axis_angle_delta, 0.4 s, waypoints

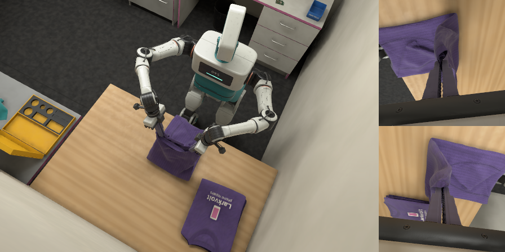R 579 -91 1059, 10 32 -94, -99 0 -11, 4. L 575 90 1060, 10 -31 -95, 99 0 11, 4. Base. Camera 1073 216 2456, -39 -13 -91, -47 88 8

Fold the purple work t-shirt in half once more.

right position: 0.1 0.0 -0.1; rotation: 0.17 0.97 0.19 0.1; gripper: 0.0
left position: 0.1 0.0 -0.1; rotation: -0.01 1.00 -0.09 0.1; gripper: 0.4
base: -2.2 0.0 0.0
